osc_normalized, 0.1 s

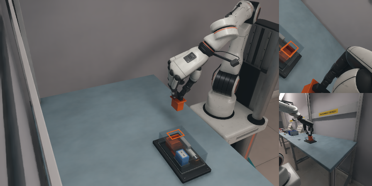R 450 102 154, -2 -22 -98, 100 -8 0, 2, tips 22 49 176, 23 81 178, 9 64 89, -14 60 80, -31 59 72. Base. Camera 1013 763 702, -42 -73 -54, -88 48 3

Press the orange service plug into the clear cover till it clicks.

[0.061, 0.033, 0.040, 0.003, -0.004, 0.160, 1.00, 0.000, 0.000, 0.000, 0.000, 0.000, 0.000, 0.000, 0.000, 0.000, 0.000, 0.000, 0.000, 0.000, 0.000, 0.000, 0.000, 0.000, 0.000]
